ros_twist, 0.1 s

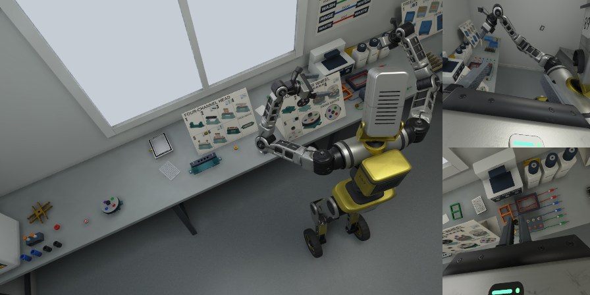R 584 -390 409, 52 0 -85, 0 -100 -1, 11. L 347 98 559, -5 -97 -25, -100 5 3, 110. Base. Camera -510 678 1629, 55 -4 -83, -29 -95 -15

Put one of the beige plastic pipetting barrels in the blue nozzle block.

right_twist: {linear: {x: 0.000, y: 0.000, z: 0.000}, angular: {x: 0.00, y: 0.00, z: 0.00}}
right_gripper: {position: 0.000}
left_twist: {linear: {x: 0.000, y: 0.000, z: 0.000}, angular: {x: 0.00, y: 0.00, z: 0.00}}
left_gripper: {position: 0.110}
cmd_vel: {linear: {x: 0.004, y: 0.000}, angular: {z: 0.02}}
